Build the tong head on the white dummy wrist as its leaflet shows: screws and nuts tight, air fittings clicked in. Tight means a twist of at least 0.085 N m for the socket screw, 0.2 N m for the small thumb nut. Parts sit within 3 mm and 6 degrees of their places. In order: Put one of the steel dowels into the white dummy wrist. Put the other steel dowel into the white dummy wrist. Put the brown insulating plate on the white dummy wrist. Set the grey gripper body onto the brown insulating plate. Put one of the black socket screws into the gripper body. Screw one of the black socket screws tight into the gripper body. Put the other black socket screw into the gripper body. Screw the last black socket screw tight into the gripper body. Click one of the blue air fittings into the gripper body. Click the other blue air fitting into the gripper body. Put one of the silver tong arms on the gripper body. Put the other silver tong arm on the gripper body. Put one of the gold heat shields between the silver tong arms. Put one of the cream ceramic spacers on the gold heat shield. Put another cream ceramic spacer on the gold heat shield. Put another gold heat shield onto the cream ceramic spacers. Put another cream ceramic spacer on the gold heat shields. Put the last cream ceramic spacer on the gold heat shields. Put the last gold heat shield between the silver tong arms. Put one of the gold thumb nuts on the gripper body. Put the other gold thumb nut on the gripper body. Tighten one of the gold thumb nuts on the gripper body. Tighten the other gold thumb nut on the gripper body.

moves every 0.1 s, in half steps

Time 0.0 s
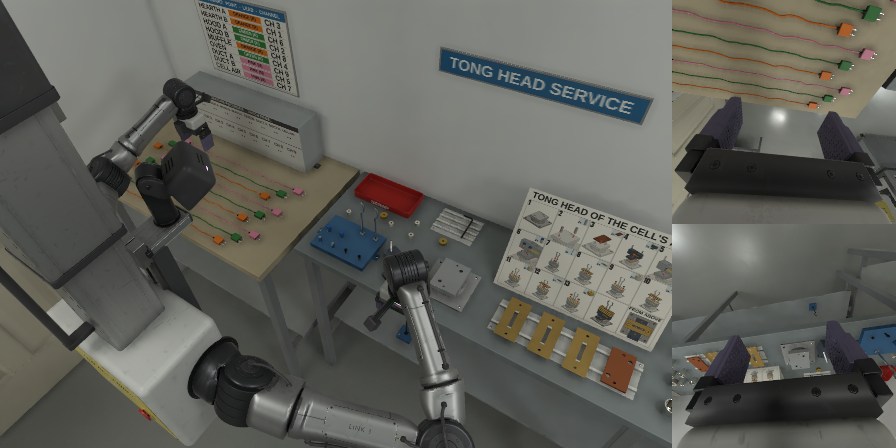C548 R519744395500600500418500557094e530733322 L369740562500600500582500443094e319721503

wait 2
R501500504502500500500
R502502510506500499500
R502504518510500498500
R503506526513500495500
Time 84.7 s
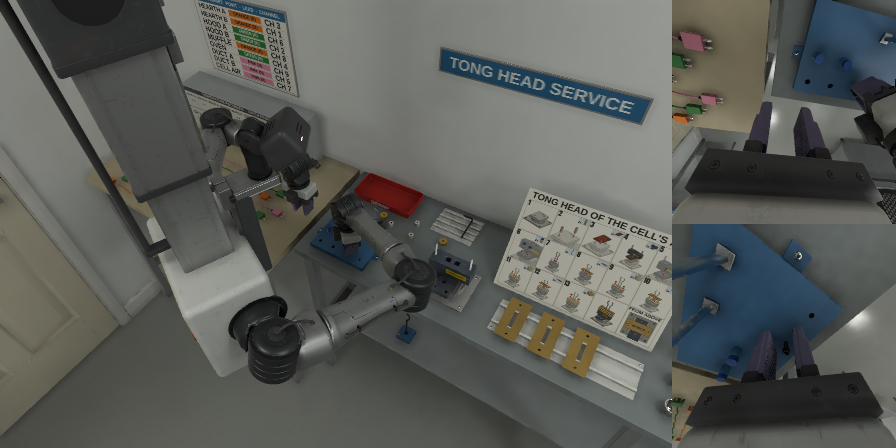C548 R488797490500600500518500402023e527745418 L453771511500600500582500443030e390727562

hold
hold
R500496500
R500480500
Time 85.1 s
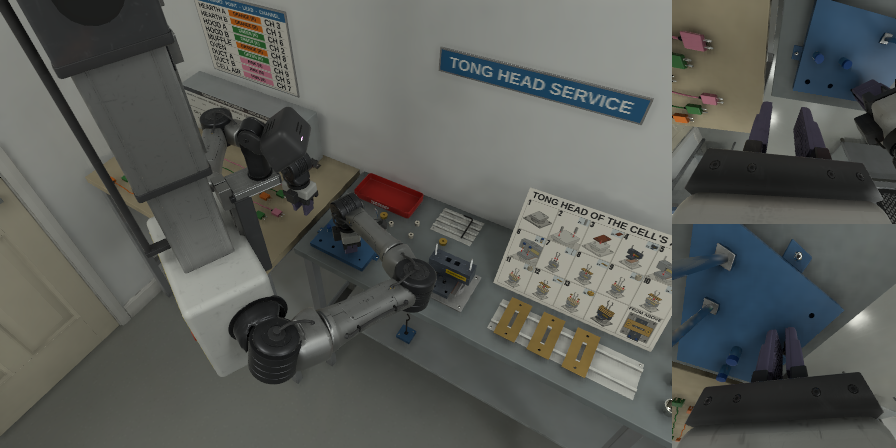C548 R488797490500600500518500402008e527745418 L453771511500600500582500443030e389727562

R500464500
R504458499500498500500
R504464499500496500500
R504478499
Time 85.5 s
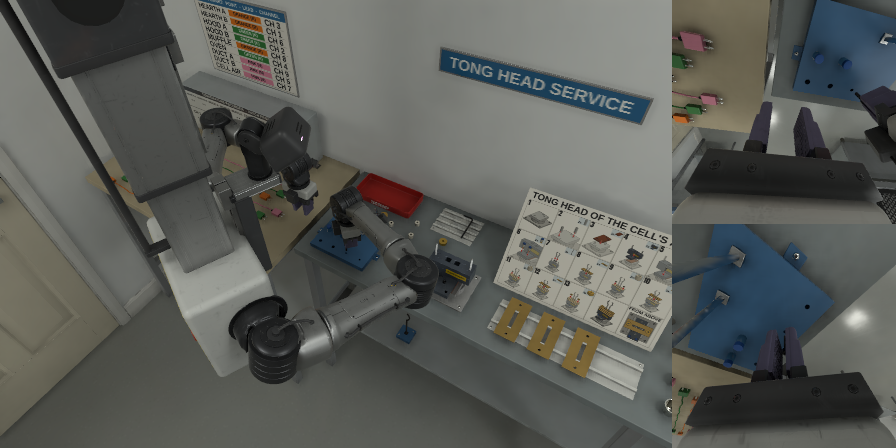C548 R488789490500600500519500402008e528741419 L453771511500600500582500443030e389727562

hold
hold
R498500500
hold
hold
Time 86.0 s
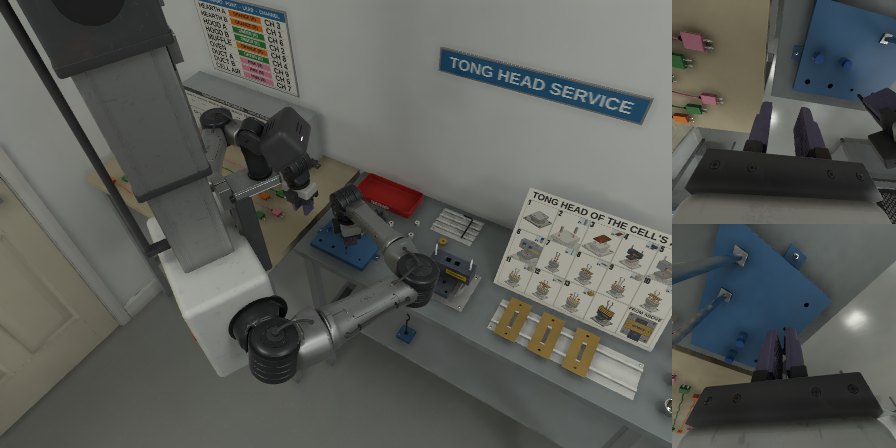C548 R488788490500600500519500402008e528741419 L453771511500600500582500443030e389727562

R514482497500492500500
R531462491500484500500
R554442486500476500500
R572434483500466500500
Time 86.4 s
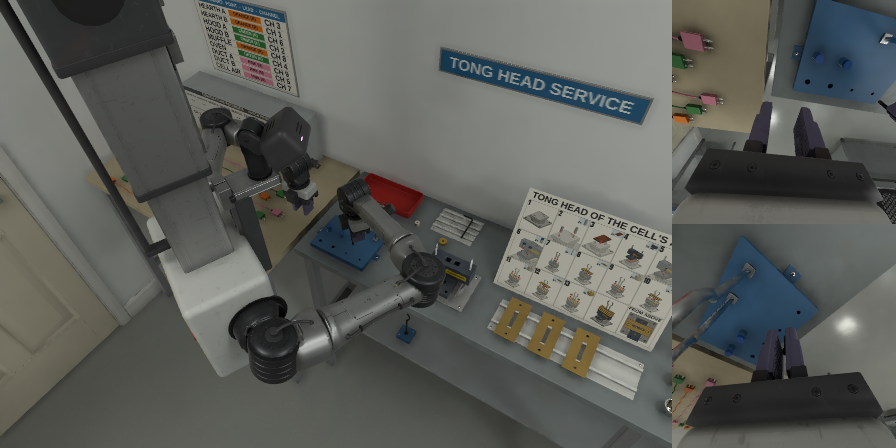C548 R496780488500600500532500405008e531736416 L453771511500600500582500443030e389727562

R582432480500458500500
R583438478500454500500
R585442478498452500500
R589444477498448500500
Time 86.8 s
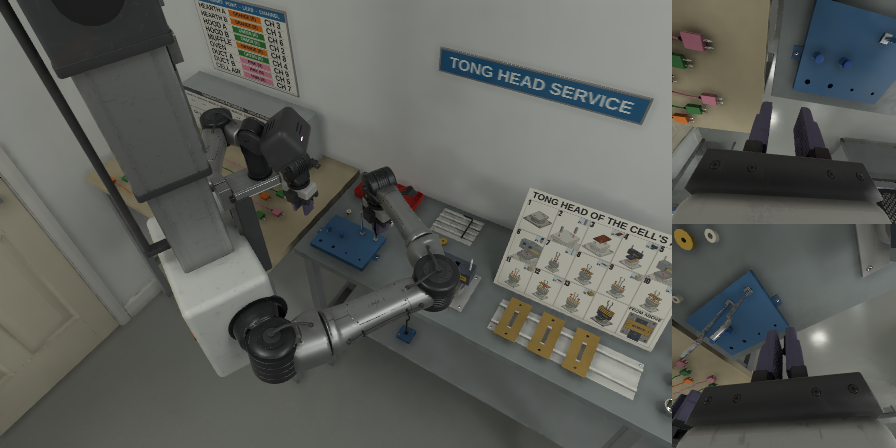C548 R513767484500600500561500421008e537727407 L453771511500600500582500443030e389727562

R590448479500446500500
R589452477500444500500
R589458477500444500500
R593462476500444500500
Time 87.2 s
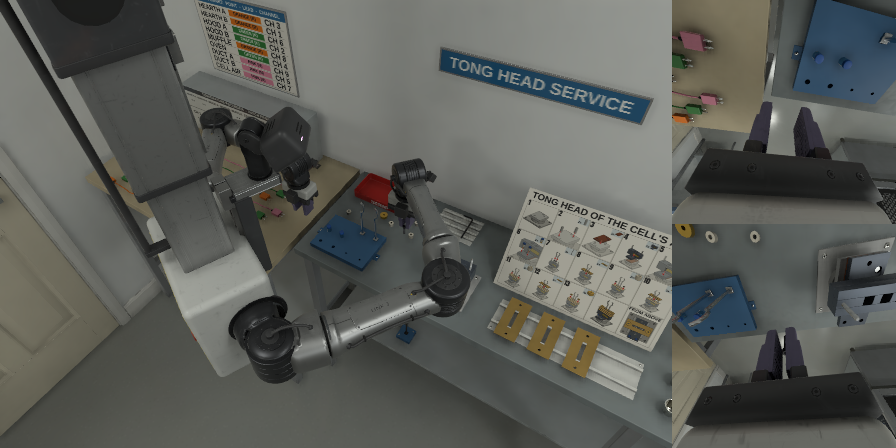C548 R532758479499600500587500451008e541721399 L453771511500600500582500443030e389727562

R597472477500444500500
R597480475500446500500
R597500475500448498500
R593518476502450498500
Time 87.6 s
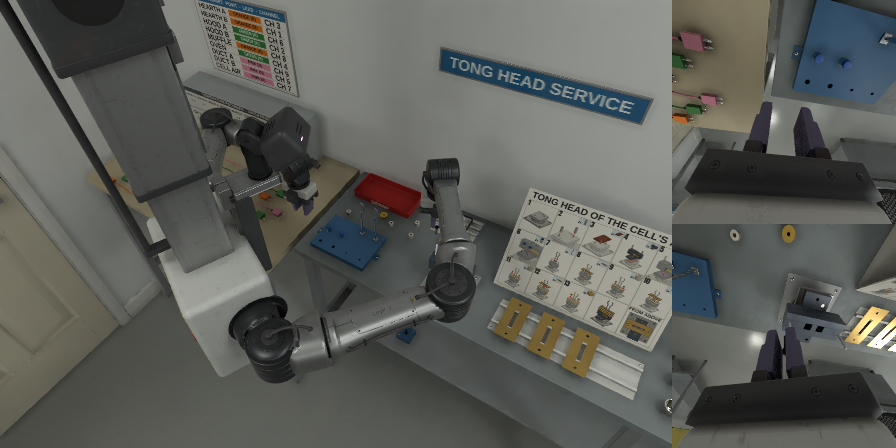C548 R552755474500600500599500486008e542718394 L453771511500600500582500443030e389727562

R582548480502452500500
R564572484500454500500
R541588489500460498500
R523590493500468498500
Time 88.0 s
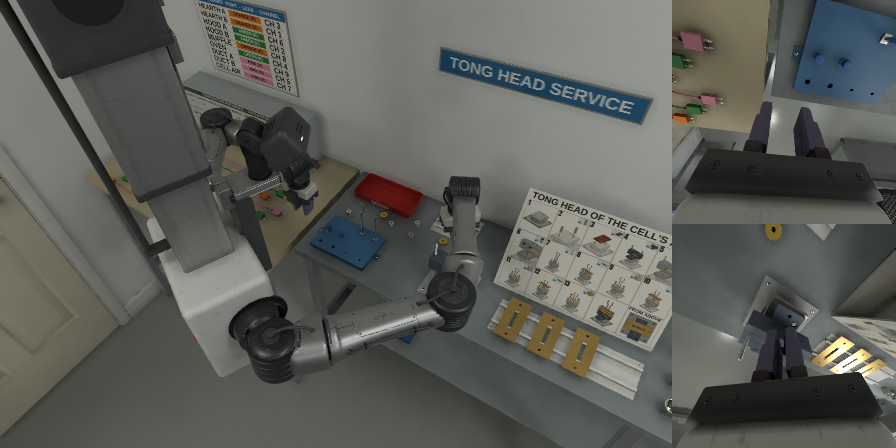C548 R564769471500600500599500517008e543725392 L453771511500600500582500443030e389727562

R512576497500476500500
R504554499500484500500
R500526502
R500510500
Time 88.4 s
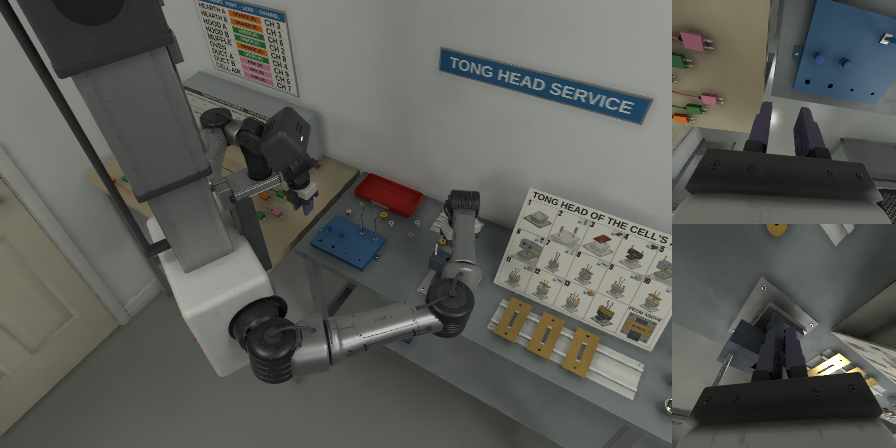C548 R565779471500600500597500526008e542730392 L453771511500600500582500443030e390727562

hold
hold
R500506500
R500512502
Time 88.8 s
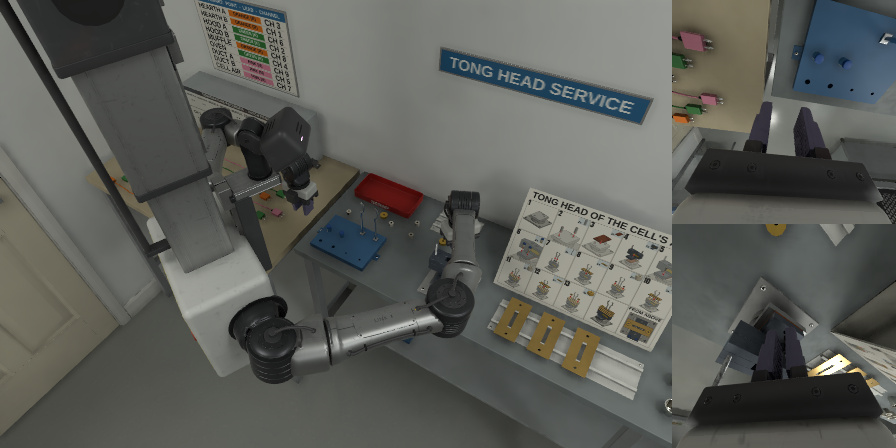C548 R565780471500600500597500526008e542731392 L453771511500600500582500443030e390727562

R500518502
R498520500
R500524498
R500522498
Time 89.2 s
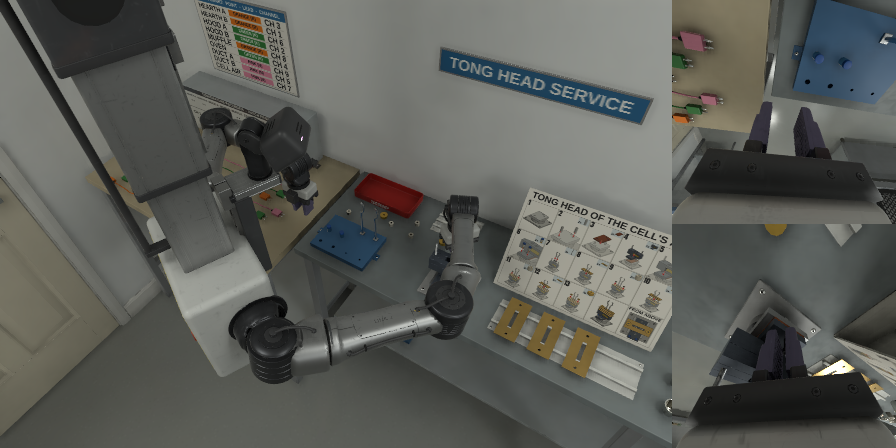C548 R565784471500600500597500526008e542733393 L453771511500600500582500443030e390727562

R500518500
R500514500
R500510500
R502508500500508500500
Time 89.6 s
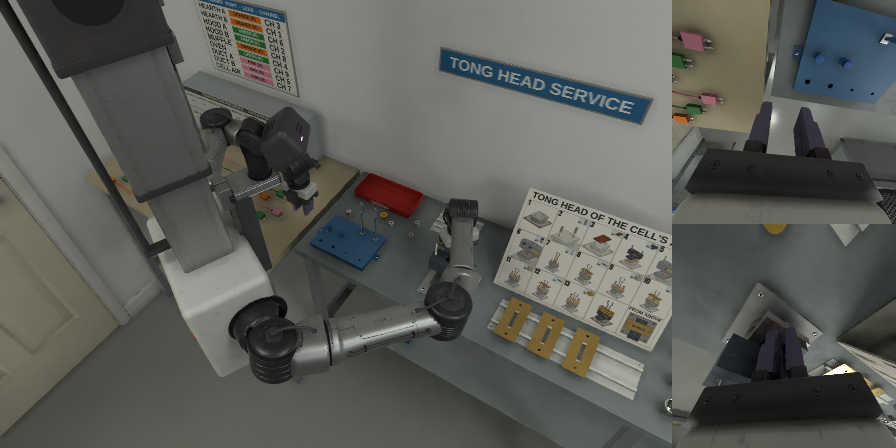C548 R565787471500600500597500526008e542734393 L453771511500600500582500443030e390727562

R506504501500548500500
R515502501500592500515
R516500499500616500507
R516500497502614500500
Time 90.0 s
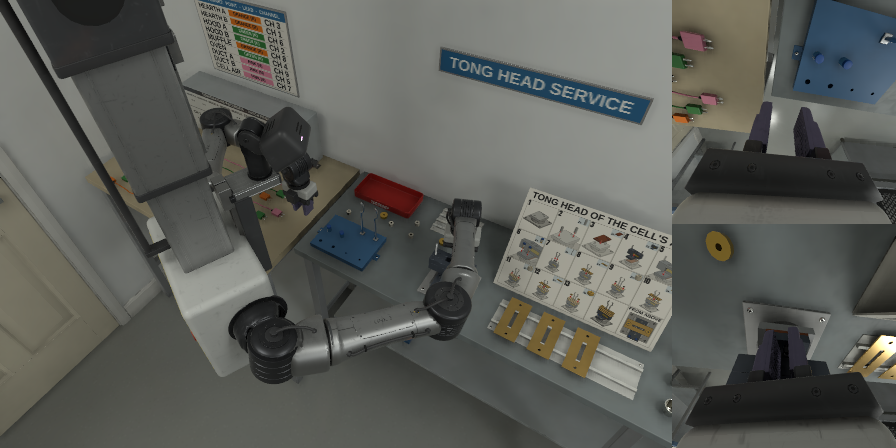C548 R567787471500600500593500463018e541735394 L453771511500600500582500443030e389727562

R511500496502574498500
R505500497500530498500
hold
R500500502500500500500
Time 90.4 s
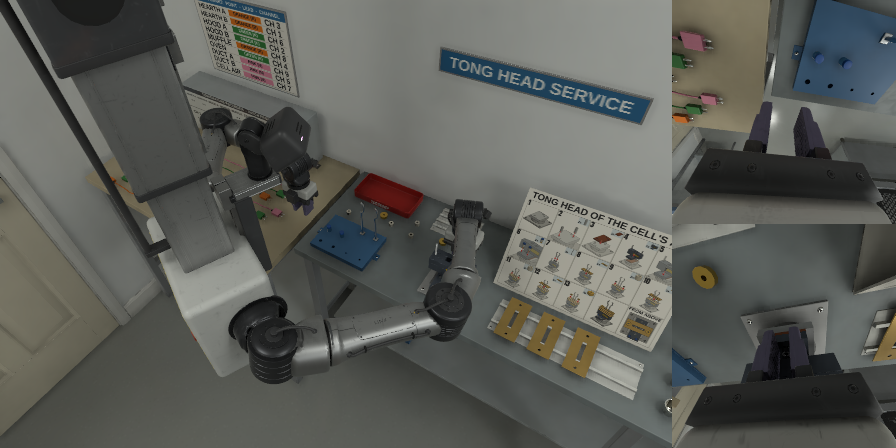C548 R568787470500600500582500443015e541736393 L453771511500600500582500443030e389727562

hold
R500500500
hold
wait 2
R499500504500500500496
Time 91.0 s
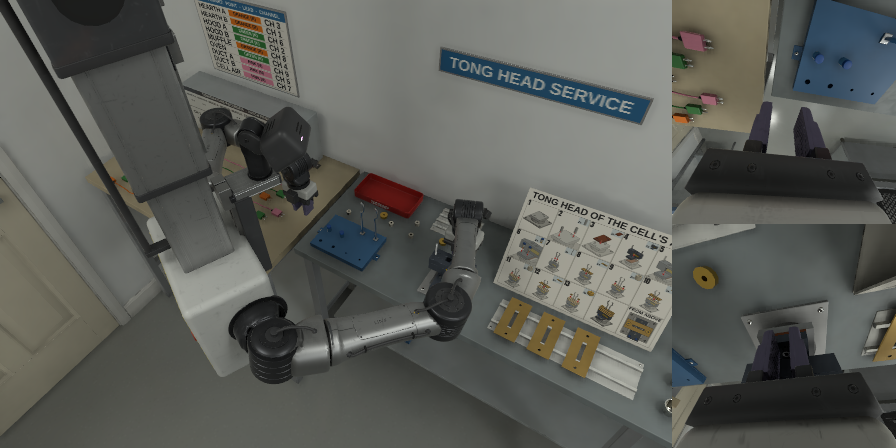C548 R568787470500600500582500443015e541736393 L453771511500600500582500443030e389727562

R495500505
R486500493
R481500477500500500506
R489502476
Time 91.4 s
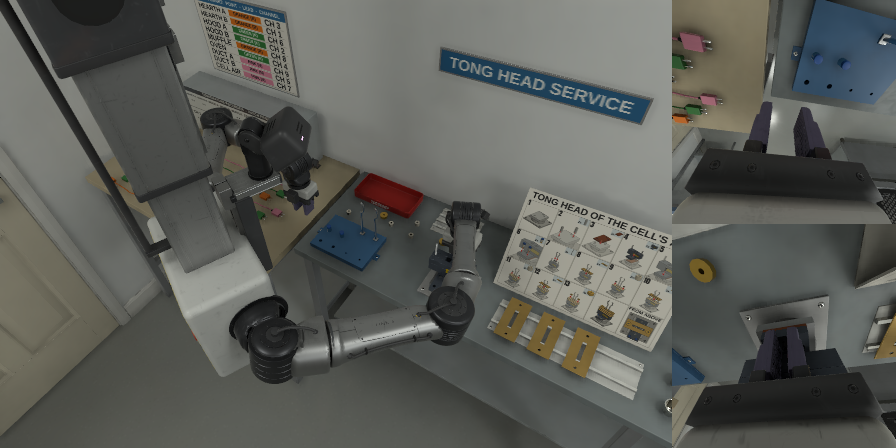C548 R566787468501600500582499443011e542736391 L454771511500600500582500443030e390727562

R503502485
R518502506
R523500522
R515498521
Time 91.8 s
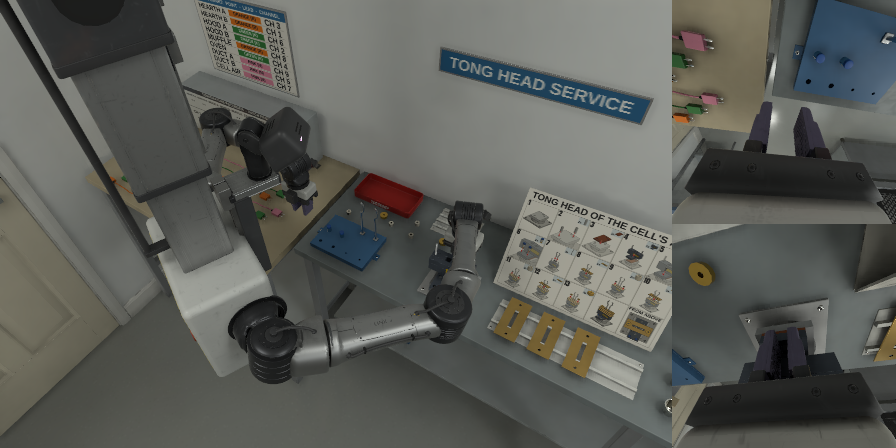C548 R568788469500600500582500443012e542736392 L453771511500600500582500443030e389727562

R499498515500500500500
R485498495
R477500478
R487502476
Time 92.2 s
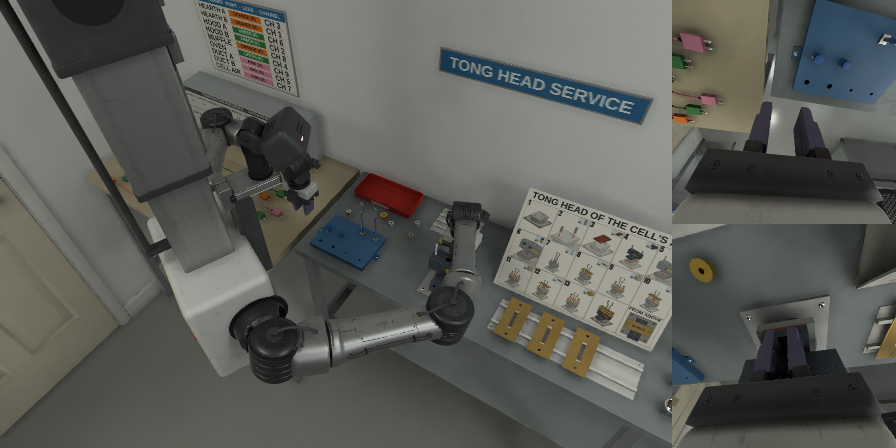C548 R566787468500600500582500443012e542736391 L454771511500600500582500443030e390727562

R503502485
R517500504
R523498522
R515498523
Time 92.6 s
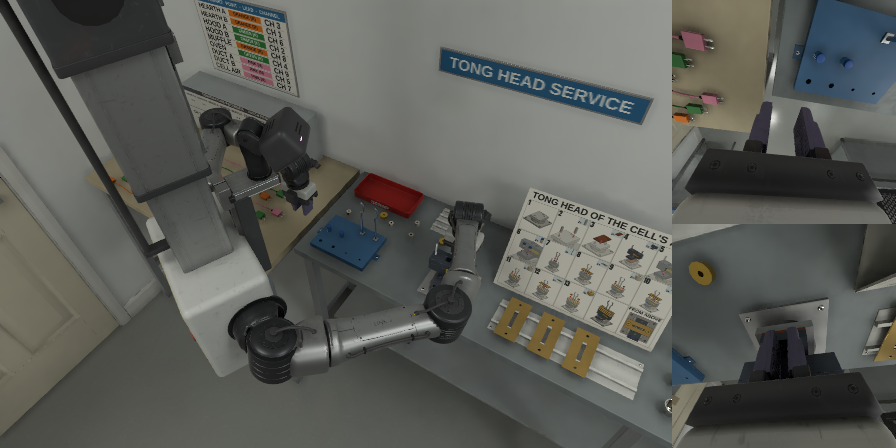C548 R568788470499600500582501443012e542736392 L453771511500600500582500443030e389727562

R499498515
R485500495
R479502478
R486502474
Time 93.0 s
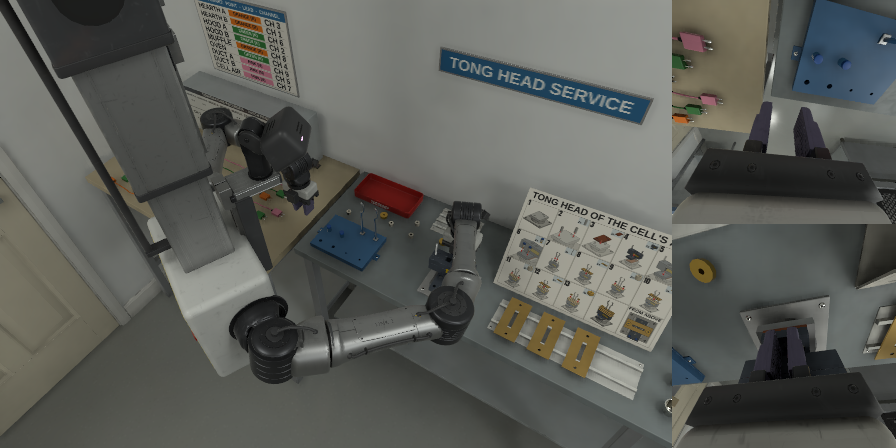C548 R566788468500600500582500443012e542736391 L454771511500600500582500443030e390727562

R503502483
R517502504
R523500522
R515498523
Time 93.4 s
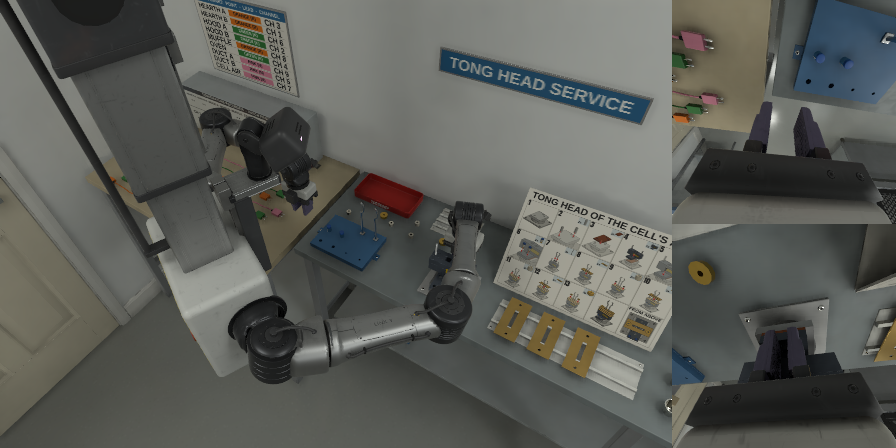C548 R568788470499600500582501443012e542736392 L453771511500600500582500443030e389727562

R499498515
R485500495
R479502478
R487502476
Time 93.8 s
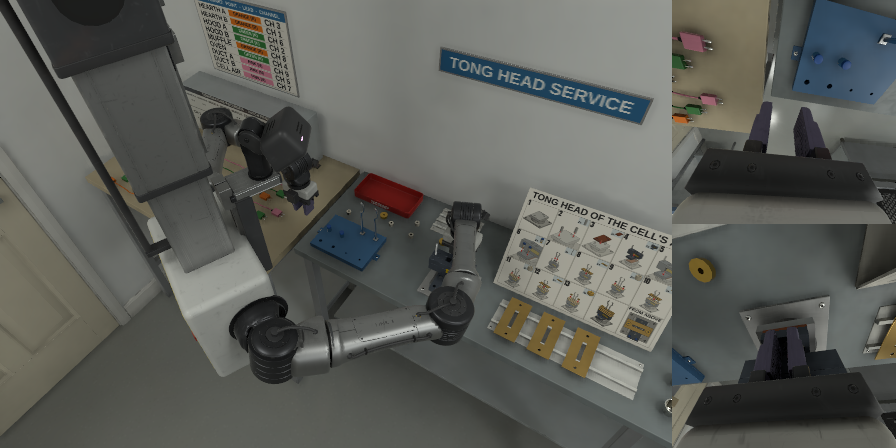C548 R566788468501600500582500443011e542736391 L454771511500600500582500443030e390727562

R503502485
R517500504
R523500522
R515500523
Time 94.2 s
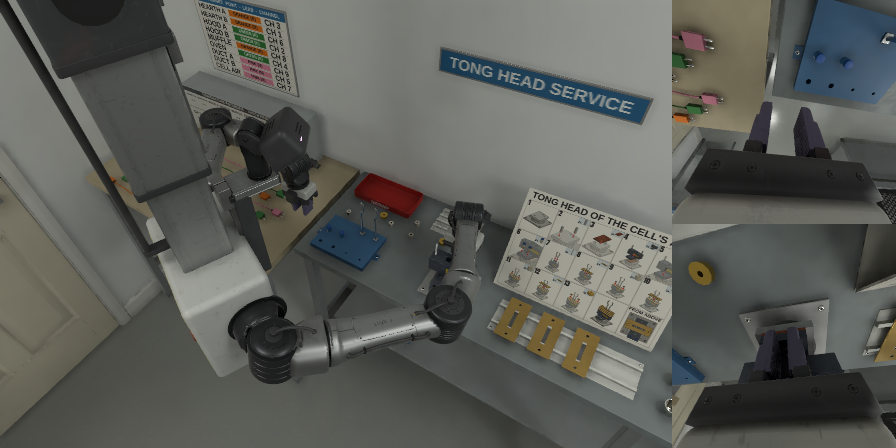C548 R568788470499600500582501443012e542736392 L453771511500600500582500443030e389727562

R499498515
R485498495
R479500478
R487502476
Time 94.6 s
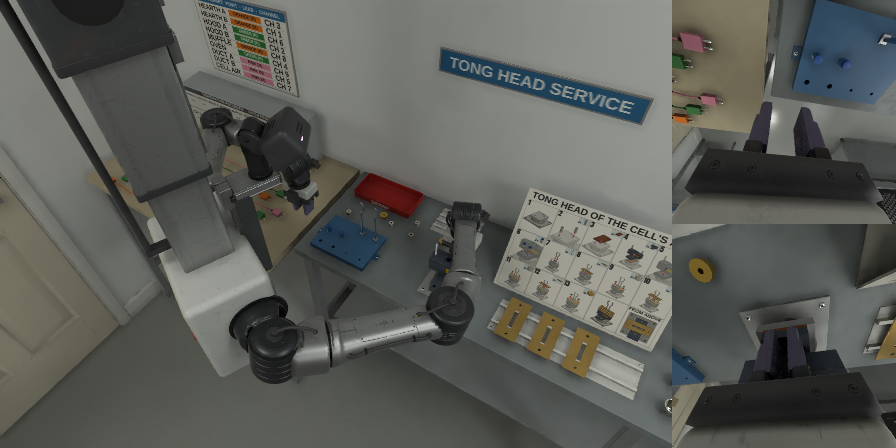C548 R566788468500600500582500443011e542736391 L454771511500600500582500443030e390727562

R503502485
R518502506
R523500522
R515498523
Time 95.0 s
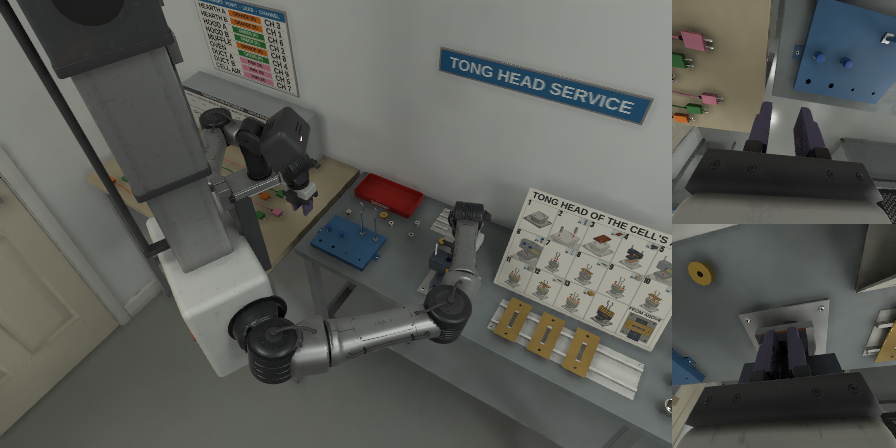C548 R568788469499600500582501443012e542736392 L453771511500600500582500443030e389727562

R499498515
R484498493
R479502478
R487502476
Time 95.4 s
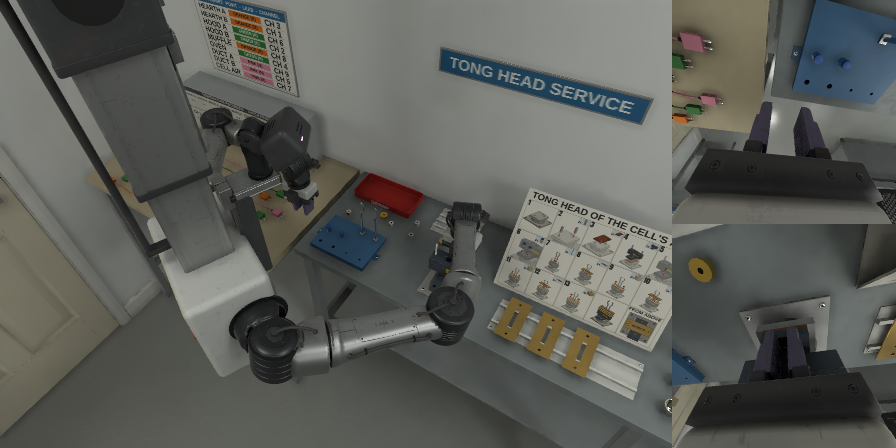C548 R566788468500600500582500443012e542736391 L454771511500600500582500443030e390727562

R503502485500500500504
R513500505
R515500521
R509500521
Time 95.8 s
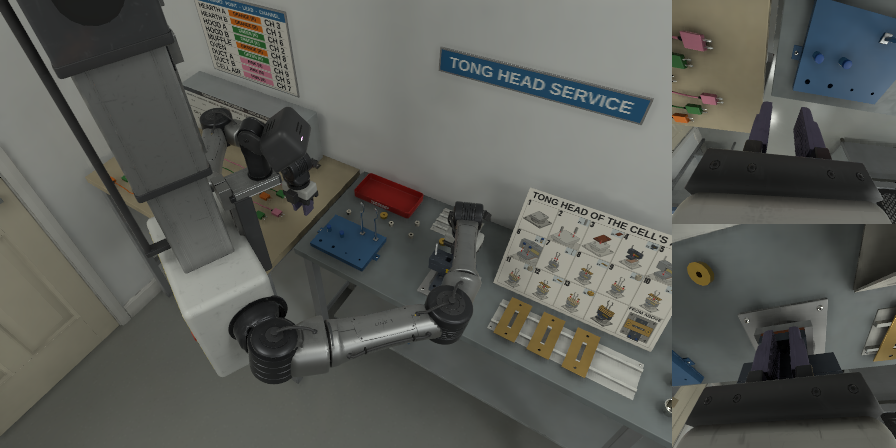C548 R568788470500600500582500443016e542736392 L454771511500600500582500443030e389727562

R502500510
hold
hold
hold
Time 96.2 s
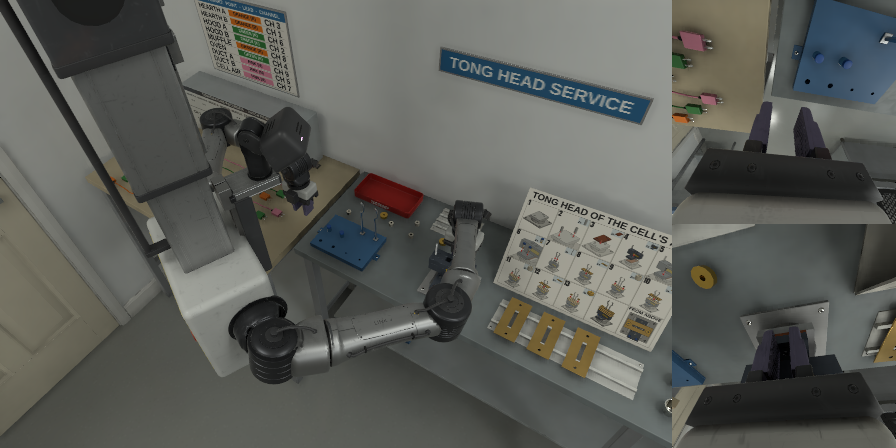C548 R568788470500600500582500443016e541736393 L453771511500600500582500443030e389727562

hold
hold
R499500504500500500496
R495498505
R487498495
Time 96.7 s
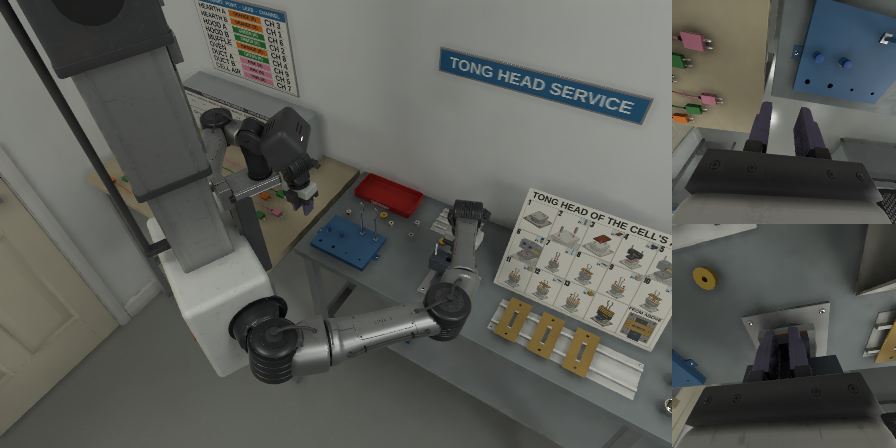C548 R568788471500600500582500443014e541736394 L453771511500600500582500443030e389727562

R481498479
R489500476
R503502485
R518502506
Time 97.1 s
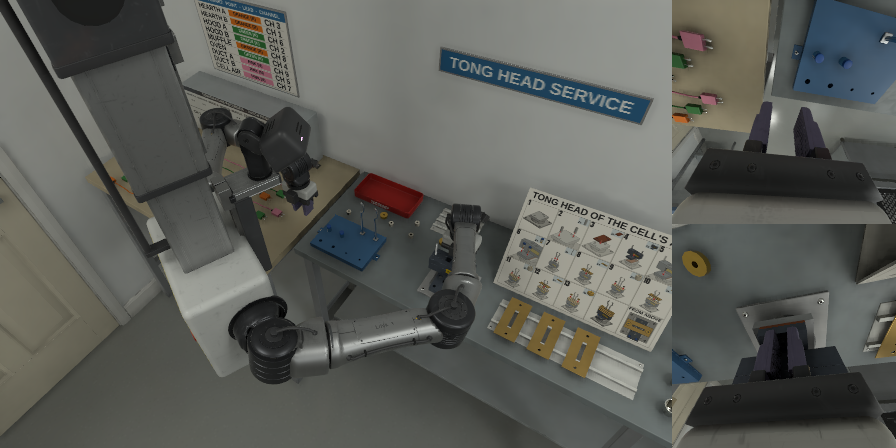C548 R566788467500600500582500443012e542736389 L453771511500600500582500443030e389727562

R523500522
R515498521
R499498513
R485498495
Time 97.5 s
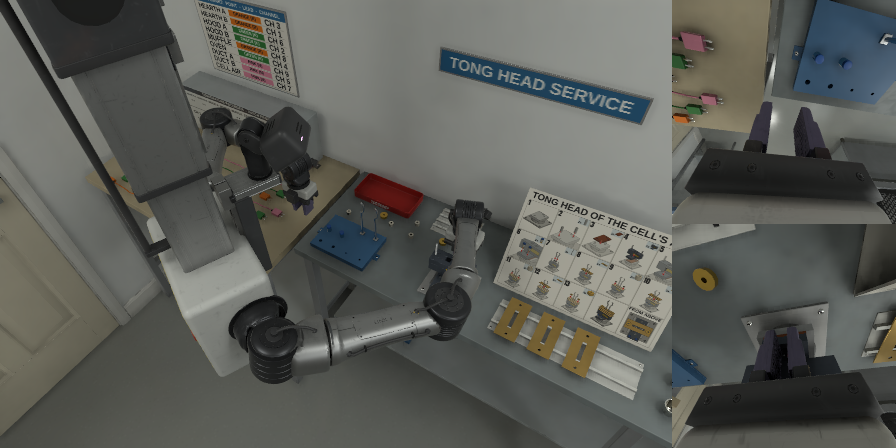C548 R569788471500600500582500443012e541736394 L453771511500600500582500443030e390727562

R477500480
R489502476
R503502485
R517502504
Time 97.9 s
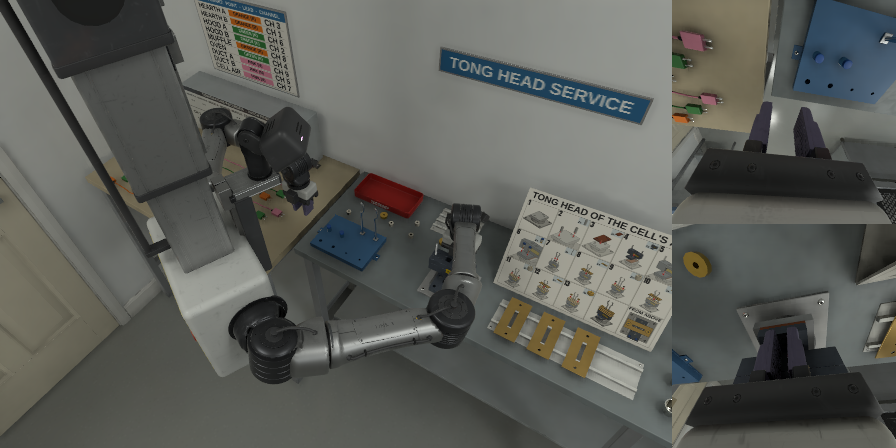C548 R566788467501600500582500443012e542736389 L453771511500600500582500443030e389727562

R523500520
R515498523
R499498515
R485498495
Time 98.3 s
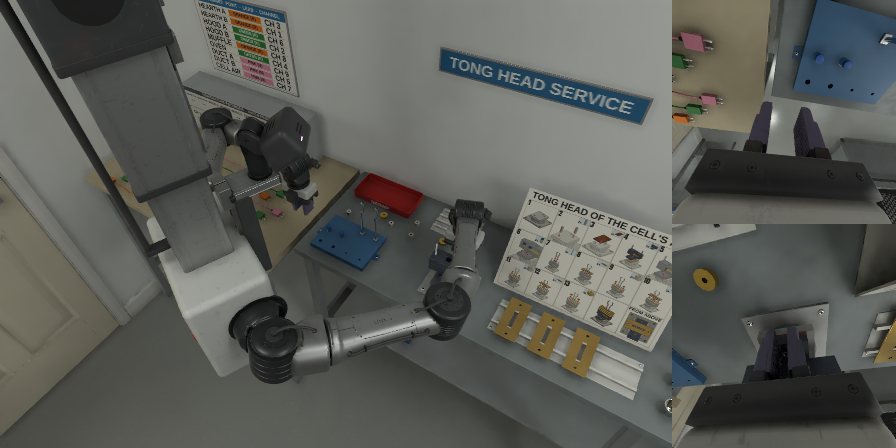C548 R569788471500600500582500443012e541736394 L453771511500600500582500443030e390727562

R479500478
R489502476
R503502485
R517500504
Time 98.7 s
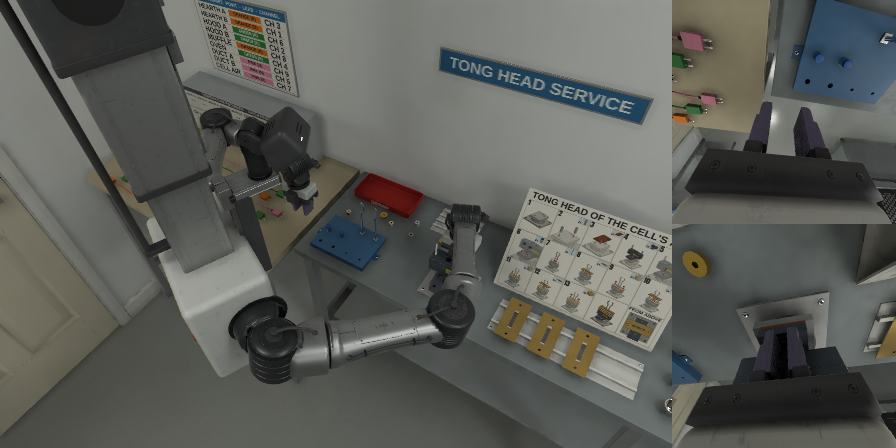C548 R566788467500600500582500443012e542736389 L453771511500600500582500443030e389727562

R523500522
R515498523
R499498515
R485498495
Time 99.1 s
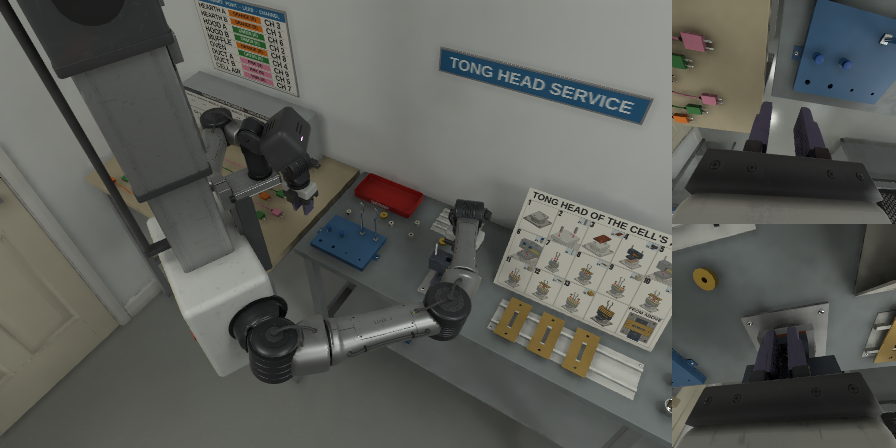C548 R568788471500600500582500443012e541736394 L454771511500600500582500443030e390727562

R479502478
R489502476
R503502485
R517500504
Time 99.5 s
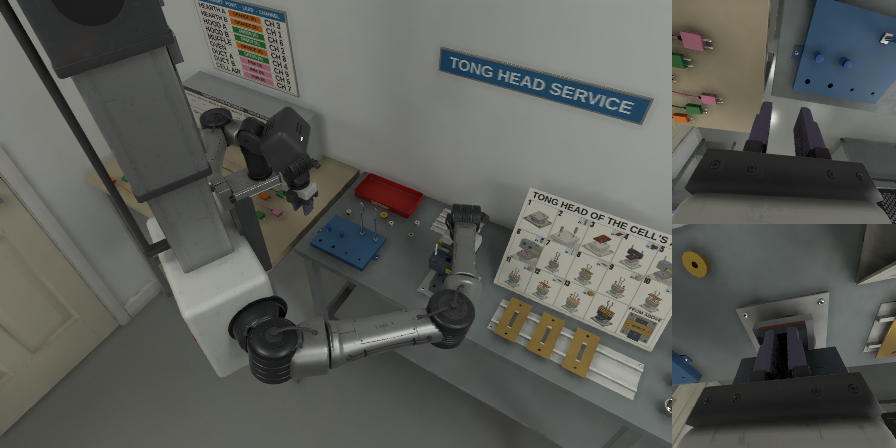C548 R566788467500600500582500443012e542736389 L453771511500600500582500443030e389727562

R523500522
R515498523
R499498515
R485498495
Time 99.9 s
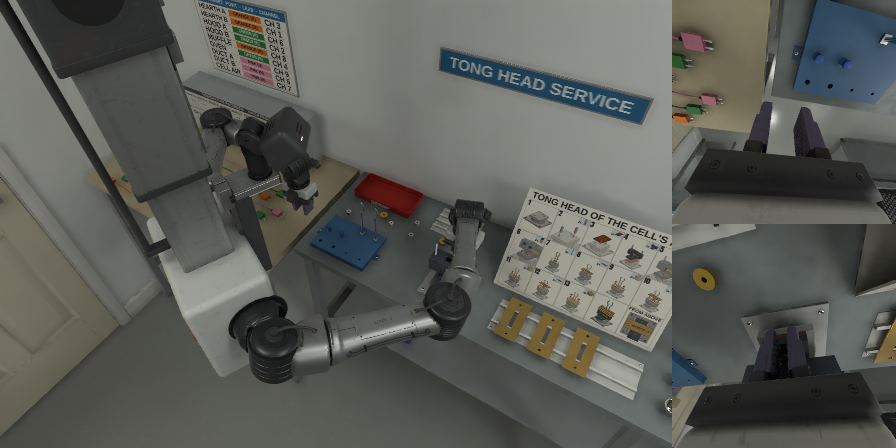C548 R568788471500600500582500443012e541736394 L454771511500600500582500443030e390727562

R479500478500500500500
R489502476
R503502485500500500503
R511500506
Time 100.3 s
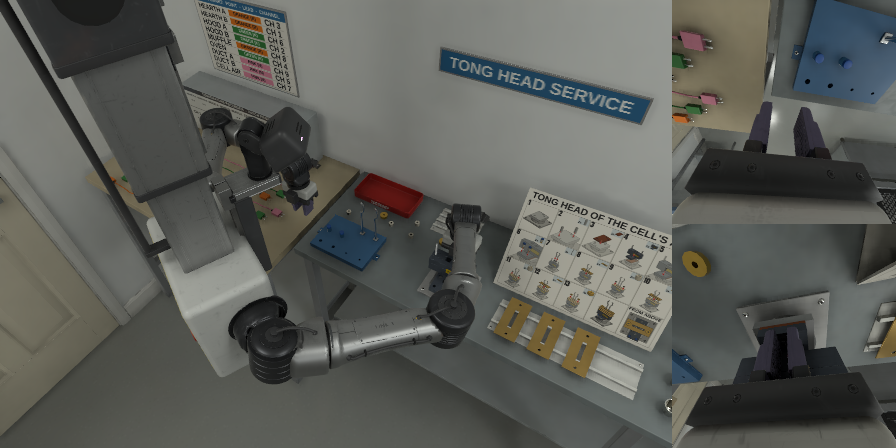C548 R566788467500600500582500443012e542736389 L453771511500600500582500443030e389727562

R515500521
R512498520
hold
R500500500
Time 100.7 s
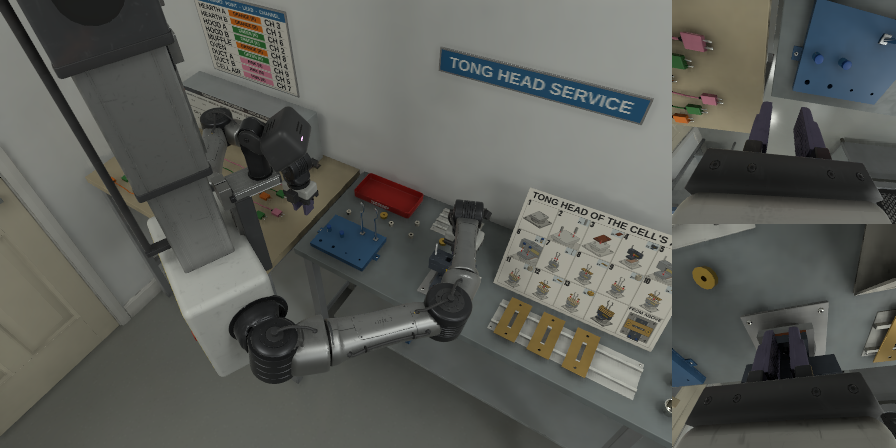C548 R568788470500600500582500443015e541736393 L454771511500600500582500443030e390727562

hold
hold
hold
hold
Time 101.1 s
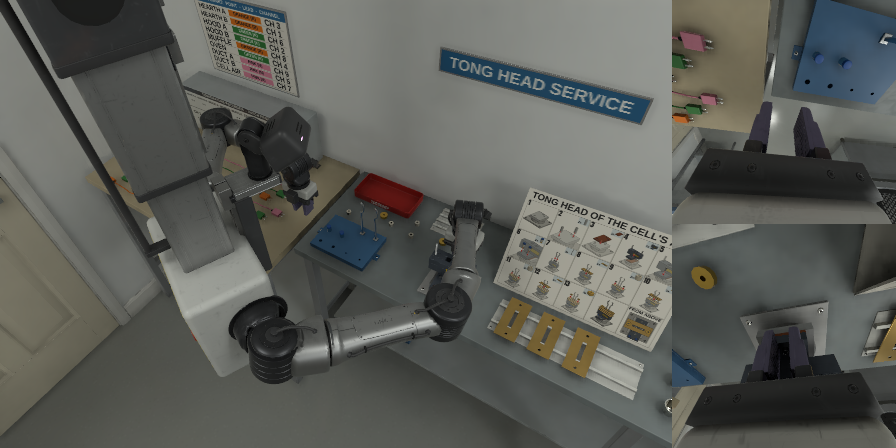C548 R568788470500600500582500443015e541736393 L453771511500600500582500443030e390727562

hold
R500500500500500500485
hold
hold
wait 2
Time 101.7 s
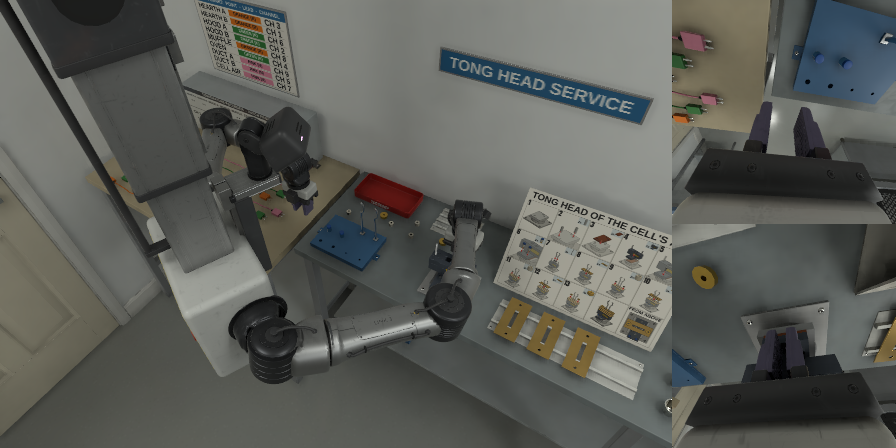C548 R568788470500600500582500443009e541736393 L453771511500600500582500443030e389727562

hold
R503500497500526500500
R509500492500572500500
R510500488500608500500
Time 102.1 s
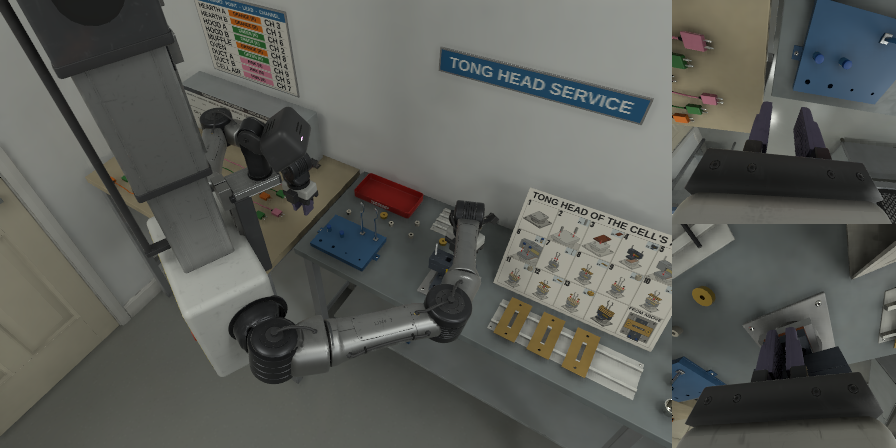C548 R569788469500600500559500420008e541736393 L453771511500600500582500443030e389727562

R509500486500622500500
R505500487500596500514
R503500493500550500508
hold
